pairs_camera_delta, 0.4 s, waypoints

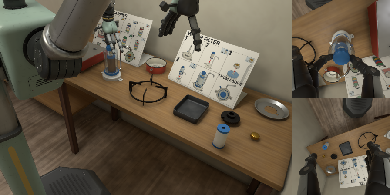R 116 -198 802, -4 80 60, -64 -48 60, 126, tips 0 -75 145, 23 74 147, 0 74 147, -23 74 147. L -199 -284 1319, -3 80 60, -51 -53 68, 39, tips 0 30 145, 23 -102 129, 0 -27 146, -23 -102 129. Base. Camera 1550, 4 -80 -60

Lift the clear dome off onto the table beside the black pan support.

R: position x=+0 y=+0 z=+0 rotation rx=+0.0 ry=+0.0 rz=+0.0 | L: position x=+0 y=-3 z=-3 rotation rx=+0.7 ry=-26.6 rz=-19.7 grip=-21 thumb thumb_x=+0 thumb_y=-38 thumb_z=-18 index index_x=+0 index_y=+10 index_z=+8 middle middle_x=+0 middle_y=+50 middle_z=-30 ring ring_x=+0 ring_y=+9 ring_z=+8 | base forward=+0 left=+0 turn_left=+0.0
